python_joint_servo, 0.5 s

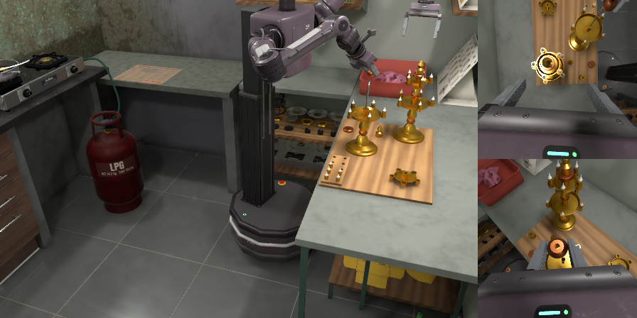R joints 90 52 -66 117 -69 9 -84, 482 -42 1136, 27 61 -74, 91 -41 0, 36. L joints 143 28 -135 71 -73 62 -130, 570 206 1235, 6 -35 -93, -99 -17 0, 110. Torso joints 734. Base. Camera 1108 -1688 1763, -54 67 -51, 79 61 -4
right.servo_j([1.563, 0.900, -1.149, 2.050, -1.199, 0.158, -1.472])
right.gripper.move(0.036)
left.servo_j([2.499, 0.486, -2.364, 1.233, -1.276, 1.088, -2.268])
left.gripper.move(0.110)
torso.move(0.734)
base.move(0.000, 0.000, 0.000)

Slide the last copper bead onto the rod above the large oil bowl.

right.servo_j([1.525, 0.968, -1.148, 2.070, -1.177, 0.171, -1.523])
right.gripper.move(0.000)
